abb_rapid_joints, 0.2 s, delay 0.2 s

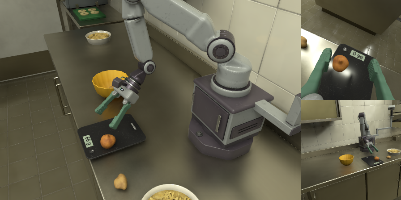R joints 40 55 138 135 60 -14, 377 -145 121, 76 16 -63, 22 -98 2, 80. Camera 519 482 643, -35 -73 -58, -90 44 0
MoveAbsJ [40.3,55.3,138.3,135.0,59.9,-13.5], vmax, fine, tool0;
g_MoveTo 79.7;

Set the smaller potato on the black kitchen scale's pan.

MoveAbsJ [27.6,60.3,135.9,133.9,61.5,-15.8], vmax, fine, tool0;
